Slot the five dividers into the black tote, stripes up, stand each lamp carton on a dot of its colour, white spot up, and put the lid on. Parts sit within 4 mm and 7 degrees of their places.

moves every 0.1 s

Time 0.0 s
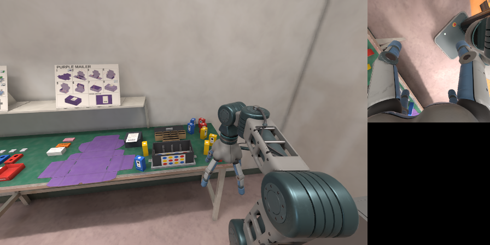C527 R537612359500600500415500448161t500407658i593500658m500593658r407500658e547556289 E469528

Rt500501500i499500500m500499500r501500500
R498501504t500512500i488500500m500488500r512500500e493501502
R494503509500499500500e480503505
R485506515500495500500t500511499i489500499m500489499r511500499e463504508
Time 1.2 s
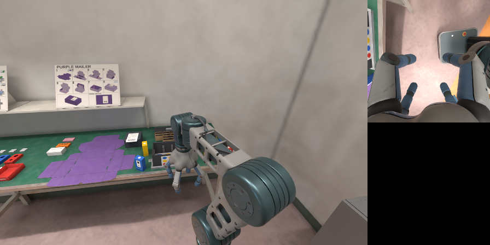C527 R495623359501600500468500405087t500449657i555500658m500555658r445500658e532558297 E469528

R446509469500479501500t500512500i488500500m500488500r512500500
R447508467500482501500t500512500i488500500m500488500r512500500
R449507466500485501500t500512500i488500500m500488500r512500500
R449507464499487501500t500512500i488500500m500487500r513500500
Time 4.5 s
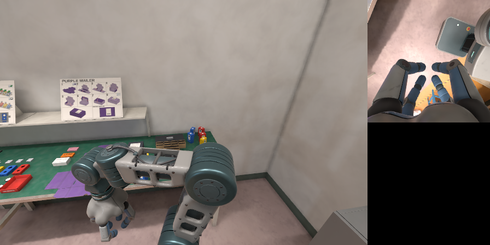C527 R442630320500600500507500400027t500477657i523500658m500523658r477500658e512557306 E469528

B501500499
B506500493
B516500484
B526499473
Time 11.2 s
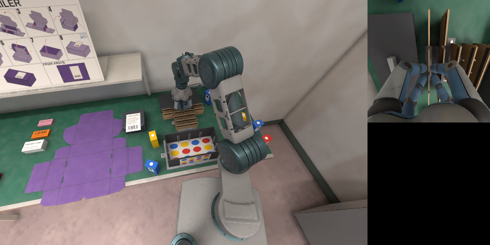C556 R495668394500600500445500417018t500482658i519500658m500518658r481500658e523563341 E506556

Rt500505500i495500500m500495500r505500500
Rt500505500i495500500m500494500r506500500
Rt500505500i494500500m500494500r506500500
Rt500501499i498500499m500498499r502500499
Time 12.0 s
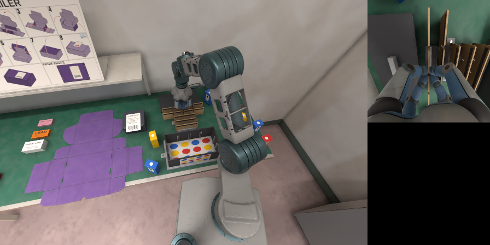C556 R495666394500600500445500417004t500489656i512500657m500512657r489500657e523563340 E506556

R500469500
R501458498m500476484r524500484
R502451493
R505457475
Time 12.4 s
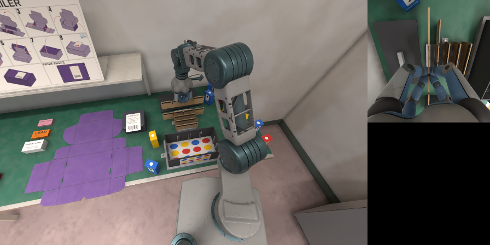C556 R496650393500600500444500417004t500489656i511500656m500511657r489500657e527557334 E506556

R508470457
R511484445
R512494440
R512500437
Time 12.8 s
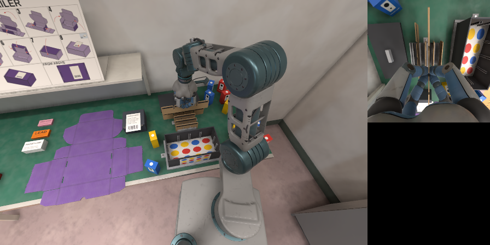C556 R500641372500600501445501417004t500489656i511500656m500511657r489500657e536547316 E506556

R512501438
R512501442
R510500448
R508500457
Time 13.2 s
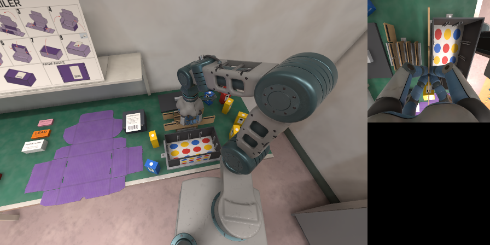C556 R505641348500600501444501417004t500489656i511500656m500511657r489500657e548544299 E506556

R506501466
R504501477
R503501486
R502500493
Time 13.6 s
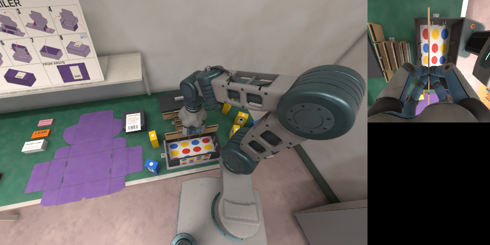C556 R507641337500600501445501417004t500489656i511500656m500511657r489500657e554545292 E506556

hold
R500500500
hold
R500501500
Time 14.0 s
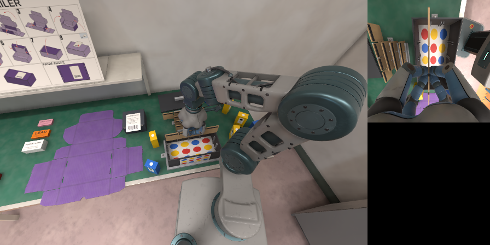C556 R507641337500600500445500417004t500489656i511500656m500511657r489500657e554545292 E506556

R500504499499500501500
R500508499498500501500e499498508
R500514499e498498512
R500520500e495498514
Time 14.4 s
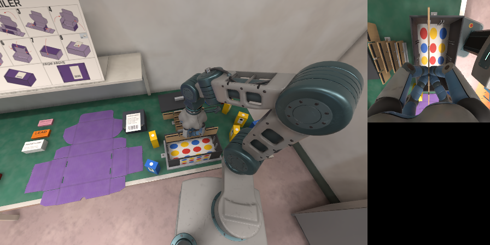C556 R507645336500600498445498417004t500489656i511500656m500511657r489500657e554545295 E507556

R500523500e493499514
R500524500e491500514
R500526500e490501515
R500527500e489503517
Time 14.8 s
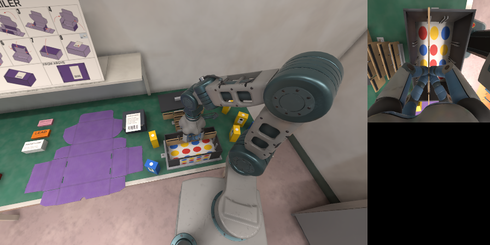C556 R507656336500600498445498417004t500489656i511500656m500511657r489500657e549545302 E506556

R500527500e488505516
R500525500e488506514
R500519500
R500512500
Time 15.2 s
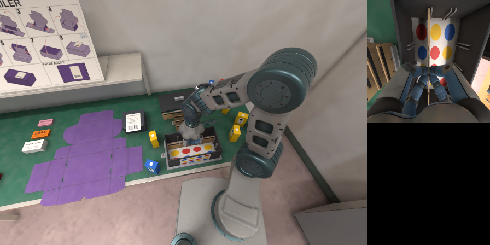C556 R507666336500600498445498417004t500489656i511500656m500511657r489500657e544547308 E507556

R500506500
R500502500
hold
hold
Rt500508496i488500493m500487493r513500493
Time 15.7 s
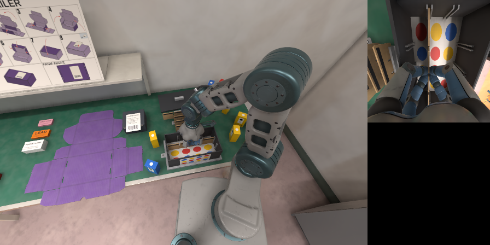C556 R507668336500600498445498417004t500489656i512500656m500512657r489500657e543547309 E506556

R500499500t500499500i501500500m500499500r501500500
R500498500t500498500i502500500m500502500r498500500e505502499
R500497500t500496500i504500500m500504500r496500500
R501491500t500496499m500504499r496500499
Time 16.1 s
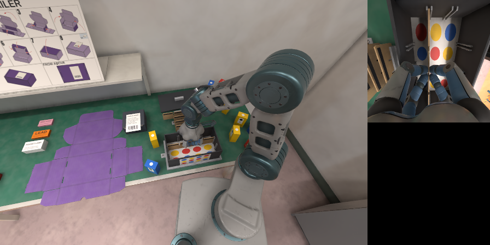C556 R507667336500600498445498417011t500485656i515500657m500515657r485500657e544548308 E506556

R500482500t500497500i503500500
R500467501r497500500
R499454505t500499501i502500500m500502500
R496450517t500498501m500502501r498500501
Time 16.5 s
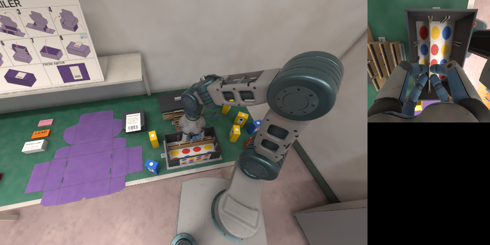C556 R506651338499600499445498417016t500482657i518500657m500518657r482500657e552545302 E506556

R494454530i502500501
R492466544
R490479553m500501500r499500500
R488492559
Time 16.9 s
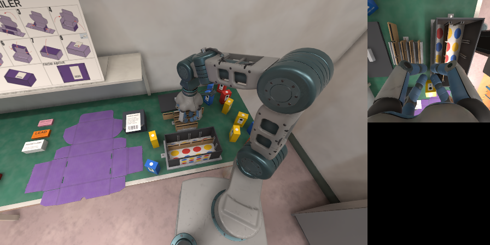C556 R503638357499600498445498417019t500481657i519500658m500519657r481500657e550546307 E506556

R488501560501500499500t500499500
R489513558
R490524553502500500500
R492535542
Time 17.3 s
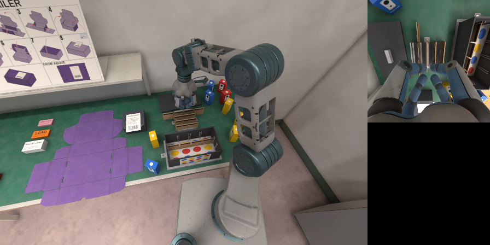C556 R498645380500600498445499417020t500480657i519500658m500519657r481500657e538553323 E506556

R495541530
R496541517
R498538509
R500532503
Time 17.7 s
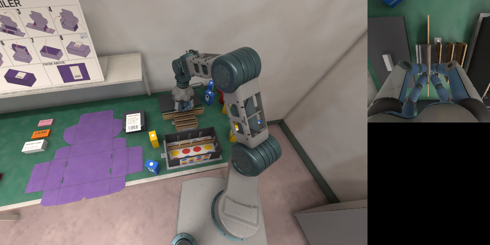C556 R497661386500600499445499417020t500480657i519500658m500519657r481500657e532560334 E506556

R500525501
R500517500
R500510500
R500505500
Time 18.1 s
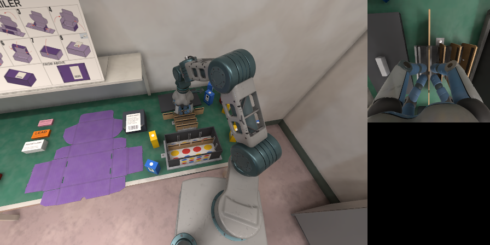C556 R497668387500600499445499417020t500480657i519500658m500519657r481500657e530563336 E506556

hold
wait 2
R501501500t500504500i494500500m500496500r505500500
R501503500
Rt500504500i494500499m500496500r505500500
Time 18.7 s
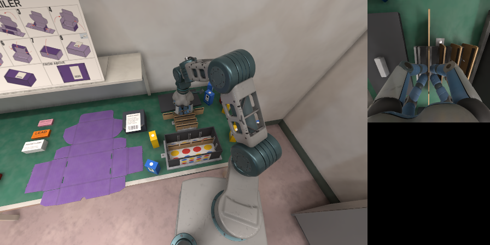C556 R497669386500600500445500417015t500483657i516500658m500517657r484500657e530563337 E506556

R500501500t500504500i494500499m500495500r505500500
Rt500504500i497500500r505500500
Rt500501500i500500499m500495500r500500499
Rt500504498i492500496m500494497r507500496
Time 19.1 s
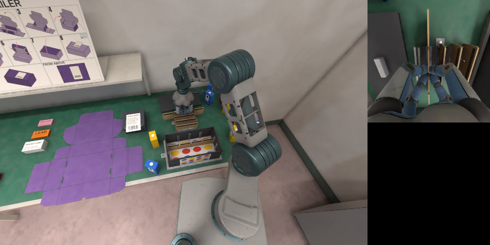C556 R497669386500600500445500417009t500486658i514500658m500513658r486500658e530563337 E506556

R500496500t500510494i482500490m500484491r517500490
R500490500t500516490i474500483m500476483r526500483
R500481500t500516490i474500483m500476483r526500483
R500472500t500515491m500477484
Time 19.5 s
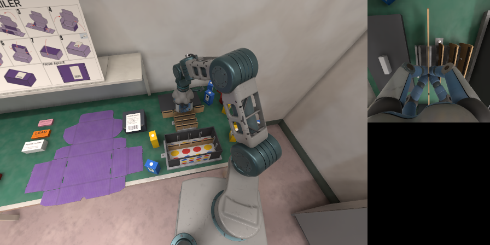C556 R497663386500600500445500417004t500488656i511500656m500511656r488500656e531562335 E506556

R500461499r525500484
R501454496
R503453484
R505456470
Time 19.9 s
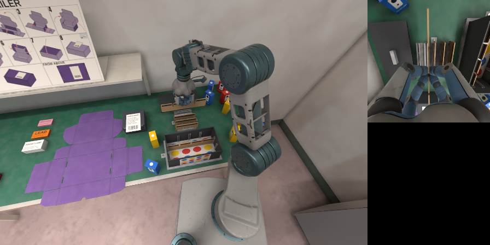C556 R498644382500600500445500417004t500488656i511500656m500511656r489500656e535555327 E506556

R508466456
R511478448
R512489443
R512495442
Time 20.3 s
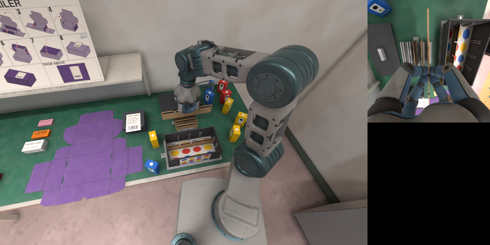C556 R502636360499600501445500417004t500488656i511500656m500511656r489500656e546547311 E506556

R512499441
R511502442
R511505447
R510507454
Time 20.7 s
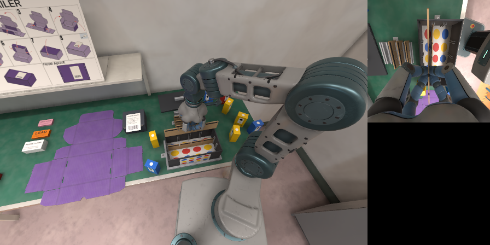C556 R507637337500600501445500417004t500488656i511500656m500511656r489500656e558544297 E506556

R507509463
R505511472
R503511483
R501509492
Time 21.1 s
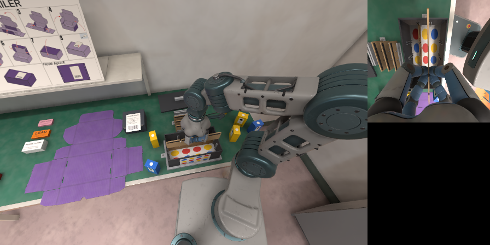C556 R509641327500600500445500417004t500488656i511500656m500511656r489500656e564545293 E506556

R500505497
hold
hold
hold
R500504500499501500500
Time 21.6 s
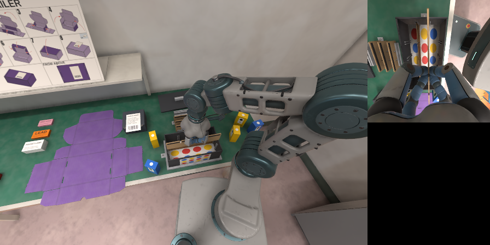C556 R509642326500600500445500417004t500488656i511500656m500511656r489500656e564545293 E506556

R500509500
R501515500499501500500
R500519499
R500522499
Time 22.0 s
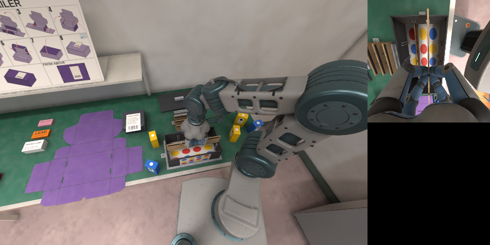C556 R509648326500600498443498418004t500488656i511500656m500511656r489500656e561544295 E506556

R500524500
R501526500e488504511
R500527500e487505512
R501527499e485506511
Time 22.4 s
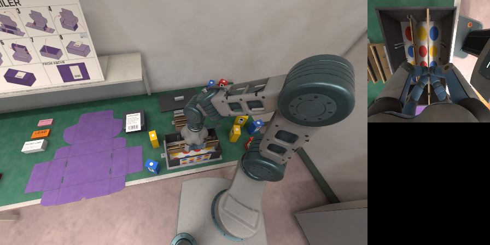C556 R509659326500600498443499418004t500488656i511500656m500511656r489500656e554545300 E507556

R499525500e485505510
R500519500
R501512500
R500506500
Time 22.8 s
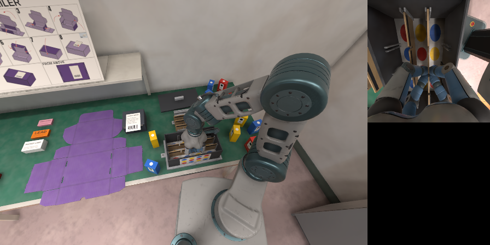C556 R509667326500600498443498418004t500488656i511500656m500511656r489500656e549547303 E506556

hold
hold
hold
Rt500507496i487500493m500488493r513500493
R500499500t500499500i499500500m500501500r501500500
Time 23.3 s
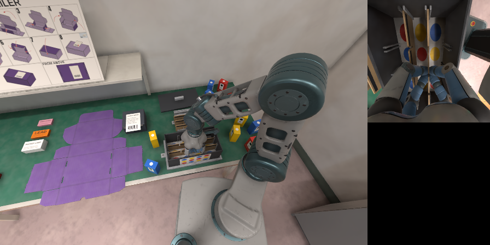C556 R509667326500600498443499418005t500488656i511500657m500512656r488500657e549547303 E506556

R500498500t500498500i502500500m500502500r498500500
R500497500t500496500i504500500m500504500r496500500
R500491500
R500483500
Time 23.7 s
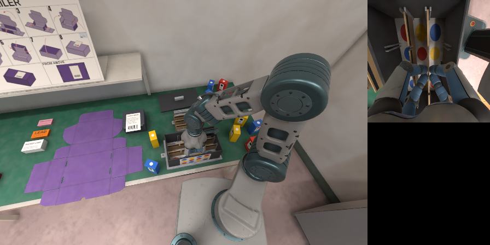C556 R509665326500600498443499418013t500484656i515500657m500515657r485500657e550546302 E506556

R499469504t500500499
R497460511t500499500i503500500m500502500r498500500
R492467528t500498501i503500500m500503500r497500500
R486482545500500499500i503500500
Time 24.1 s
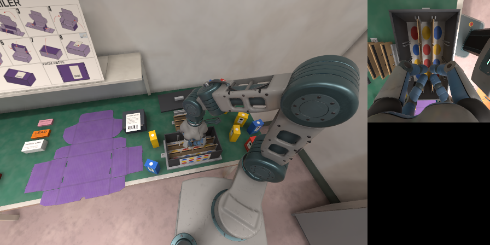C556 R507652332499600499443498418016t500483656i517500657m500518657r483500657e556545300 E506556

R483495556t500498501
R483501558501499500500m500501501e474513533
R484504557
R485508555
